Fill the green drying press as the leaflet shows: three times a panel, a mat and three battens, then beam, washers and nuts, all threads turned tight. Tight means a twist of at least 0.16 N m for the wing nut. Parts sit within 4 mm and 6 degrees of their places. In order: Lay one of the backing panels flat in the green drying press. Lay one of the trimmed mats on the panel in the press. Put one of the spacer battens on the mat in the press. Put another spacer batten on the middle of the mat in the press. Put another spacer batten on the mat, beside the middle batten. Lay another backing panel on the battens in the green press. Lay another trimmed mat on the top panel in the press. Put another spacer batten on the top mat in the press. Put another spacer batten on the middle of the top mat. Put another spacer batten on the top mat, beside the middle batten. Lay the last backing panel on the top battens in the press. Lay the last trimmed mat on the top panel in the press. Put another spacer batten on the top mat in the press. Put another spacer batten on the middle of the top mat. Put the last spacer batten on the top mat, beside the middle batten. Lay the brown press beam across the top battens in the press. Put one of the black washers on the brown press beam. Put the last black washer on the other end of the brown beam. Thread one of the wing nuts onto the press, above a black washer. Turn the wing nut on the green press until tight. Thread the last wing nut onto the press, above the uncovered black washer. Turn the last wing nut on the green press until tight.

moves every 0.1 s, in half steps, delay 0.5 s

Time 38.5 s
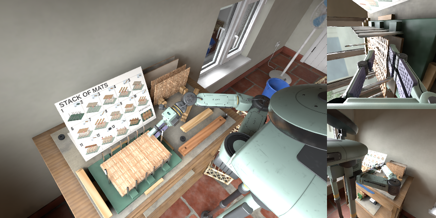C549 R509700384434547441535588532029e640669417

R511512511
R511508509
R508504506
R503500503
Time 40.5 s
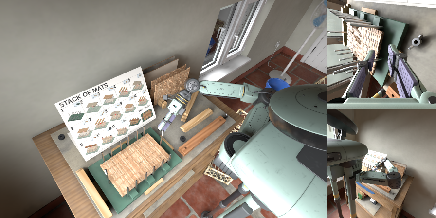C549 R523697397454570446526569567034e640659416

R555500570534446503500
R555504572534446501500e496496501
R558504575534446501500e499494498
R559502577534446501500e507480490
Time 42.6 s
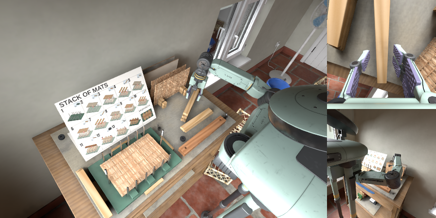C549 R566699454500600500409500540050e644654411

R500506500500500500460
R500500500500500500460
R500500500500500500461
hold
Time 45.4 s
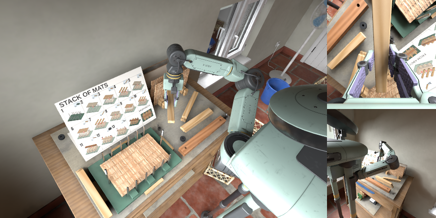C549 R524670407505599486400505495029e604634422

R430518403505470505500
R431516403506472507500e389516481
R433520400506472507500e387520473
R435520400505474509500
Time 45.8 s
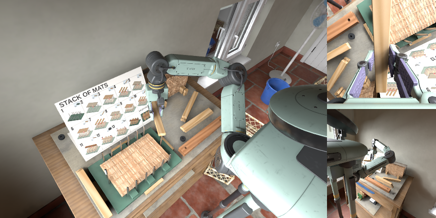C549 R507669386508599487404504471029e581634423

R439518399505476509500
R447522405505478509500
R455528419505480509500e420526460
R469530448504488507500e442536479
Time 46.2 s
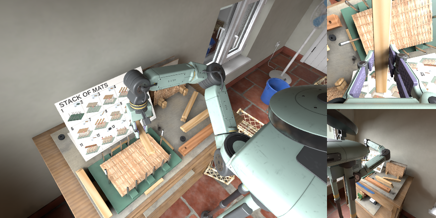C549 R492673365507600494413503451029e557635417

R484530471501494504500e470524490
R495518491
hold
hold
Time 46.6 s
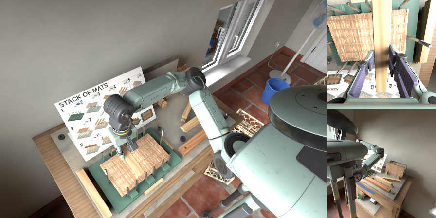C549 R480678344502600499423501437029e538636407

hold
R498510501
R498520501
R500528500500498500500
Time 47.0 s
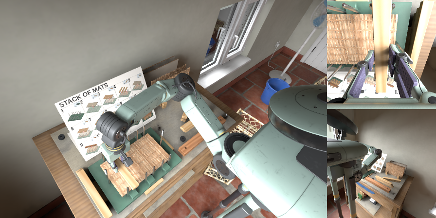C549 R477682338500600500426500433029e534640405

R500532500
R500542500
R500554500
R500556500
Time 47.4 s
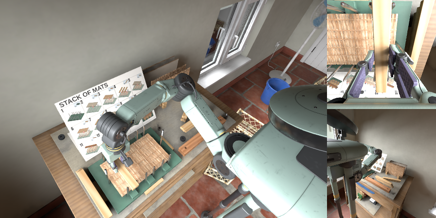C549 R476684338500600500426500433029e534641406

R500550500
R500538500
R500524500
R500510500
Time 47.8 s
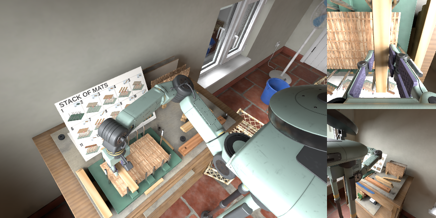C549 R477695338500600500426500433029e533645407

hold
hold
R500500500500500500513
hold
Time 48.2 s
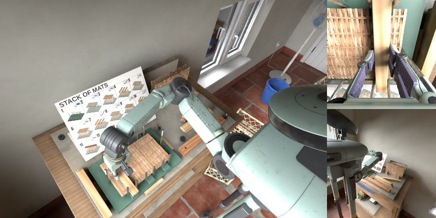C549 R477703338500600500426500433029e533649409

hold
hold
hold
hold
R500486500
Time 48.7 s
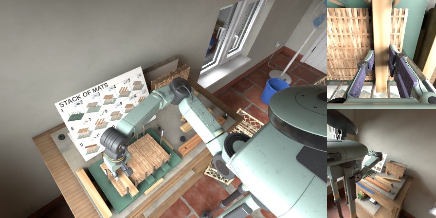C549 R476703338500600500426500433032e533649409

R500460500
R500434500
R500418500
R504420505
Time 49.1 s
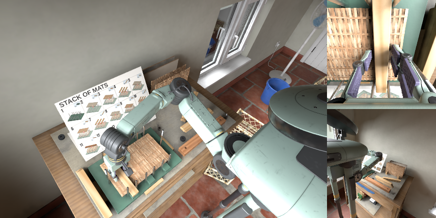C549 R477703338500600500426500433042e533649409

R508432512
R520452534499504498508
R540474562499508498500
R555492586499512498500
